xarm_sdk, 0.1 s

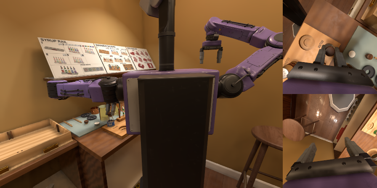R 378 -313 425, 0 0 -100, 0 100 0, 94. L 295 345 113, -40 10 -91, 24 97 0, 29. Base. Camera -479 62 428, 97 8 -23, 7 -100 -4
right.set_servo_cartesian([378.3, -313.2, 424.6, 179.9, 0.0, -179.9])
right.set_gripper_position(850)
left.set_servo_cartesian([295.1, 344.9, 112.8, 179.9, -24.3, 166.4])
left.set_gripper_position(264)
base.move(0.0, 0.0, 0.0)

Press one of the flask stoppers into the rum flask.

right.set_servo_cartesian([378.7, -313.0, 424.4, 179.9, 0.0, -179.9])
left.set_servo_cartesian([295.4, 345.3, 112.5, 179.9, -24.3, 166.4])
left.set_gripper_position(382)
base.move(-0.2, 0.0, 0.0)
